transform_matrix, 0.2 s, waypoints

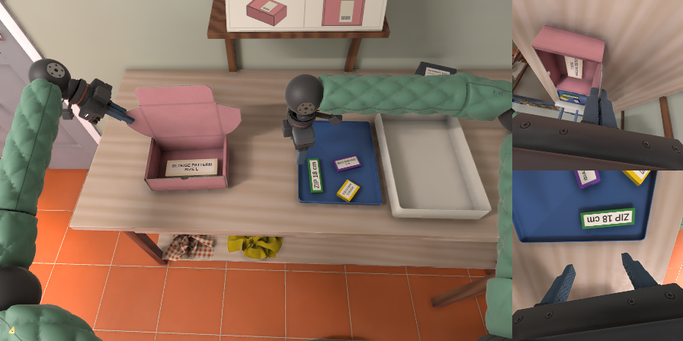R 704 -98 121, 1 0 -100, -98 18 -1, 76. L 936 323 167, -20 -61 -76, 95 -30 0, 2. Base. Camera 245 154 856, 50 -14 -86, -33 -94 -3
right matrix: -0.181 -0.984 0.005 0.704 -0.984 0.181 0.000 -0.098 -0.001 -0.005 -1.000 0.121; gripper: 0.076
left matrix: 0.229 0.953 -0.196 0.936 0.729 -0.302 -0.615 0.323 -0.645 -0.002 -0.764 0.167; gripper: 0.002
base: 0.000 0.000 0.000

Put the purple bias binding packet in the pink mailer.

right matrix: -0.155 -0.988 -0.004 0.692 -0.988 0.155 0.001 -0.148 0.000 0.004 -1.000 0.121
left matrix: 0.230 0.953 -0.195 0.936 0.730 -0.302 -0.613 0.323 -0.644 -0.001 -0.765 0.166; gripper: 0.000
